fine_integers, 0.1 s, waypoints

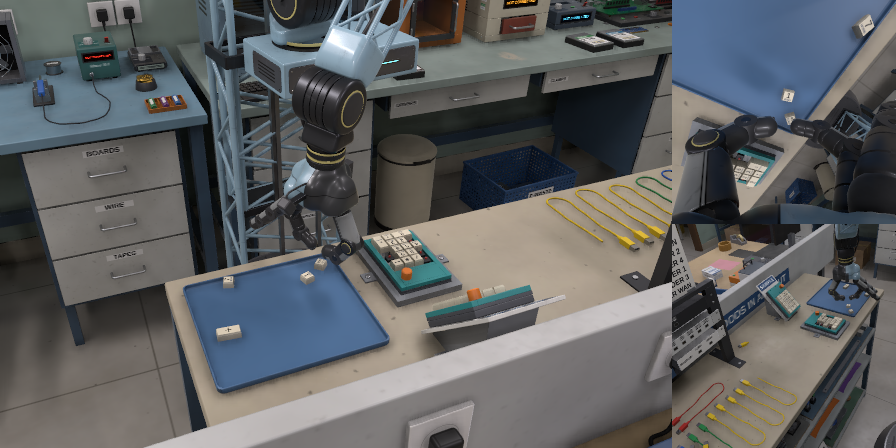R 555 -255 61, -8 -2 -100, -94 -32 8, 15, tips 0 -21 158, 30 123 159, 0 18 160, -30 125 157. Camera 1317 -691 686, -71 44 -55, 52 86 1
55479,-25466,6127,25007,-17958,-794,1543,0,-2059,15813,3034,12254,15897,0,1814,16026,-3034,12494,15665

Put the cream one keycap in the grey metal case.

55205,-27791,4221,23325,-20171,-911,1602,0,-2070,15800,3034,12521,15646,0,1762,16029,-3034,12561,15694
